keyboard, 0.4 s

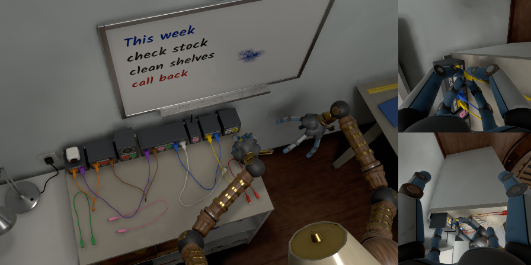R 532 1660 870, -50 86 -6, -52 -36 -77, 195, tips 0 -110 179, 109 0 179, 0 109 179, -109 0 179. L 277 1696 872, -9 61 79, 76 55 -34, 18, tips 0 21 179, 17 0 176, 0 -17 176, -23 -2 178. Base. Camera 1755, 4 88 47, 100 -4 0

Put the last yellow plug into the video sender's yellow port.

L> r1 s1 q1 l1 x15
